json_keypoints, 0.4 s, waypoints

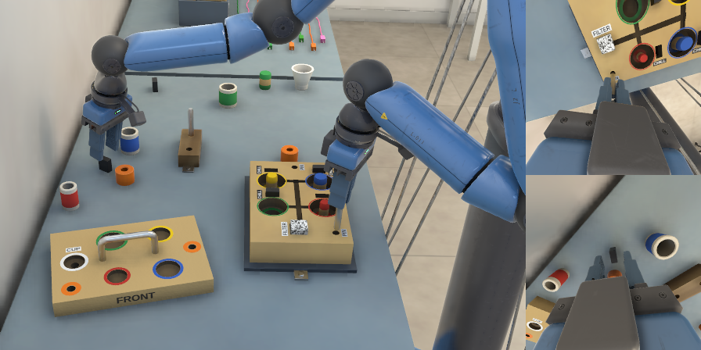R 673 -167 55, 16 -11 -98, -53 -85 0, 38. L 221 98 133, 9 -5 -100, -49 -87 0, 11. Base. Camera 398 1070 827, -4 -83 -56, -100 2 4
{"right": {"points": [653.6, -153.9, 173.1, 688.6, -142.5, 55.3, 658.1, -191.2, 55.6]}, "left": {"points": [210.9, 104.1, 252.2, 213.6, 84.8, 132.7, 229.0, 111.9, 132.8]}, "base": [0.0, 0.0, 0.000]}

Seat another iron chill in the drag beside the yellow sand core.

{"right": {"points": [653.4, -153.9, 171.1, 688.6, -142.5, 53.4, 658.1, -191.3, 53.5]}, "left": {"points": [210.3, 104.7, 248.1, 216.4, 89.6, 128.8, 226.3, 107.1, 128.7]}, "base": [-0.1, 0.0, 0.000]}
